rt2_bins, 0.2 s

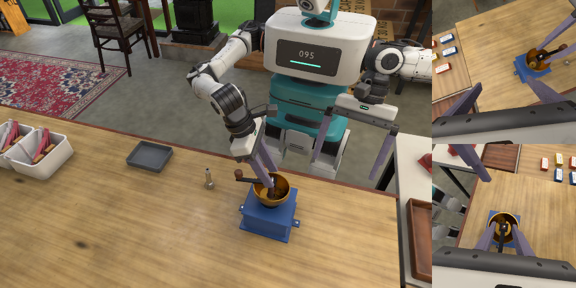R 534 45 1077, -8 43 -90, 98 19 0, 46. L 456 208 1129, 42 -3 -91, -8 -100 0, 128. Base. Camera 1032 211 1695, -60 -40 -69, -50 86 -7

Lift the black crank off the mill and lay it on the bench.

0 128 129 119 128 128 128 164 128 128 128 128 128 128 0 128 128 128
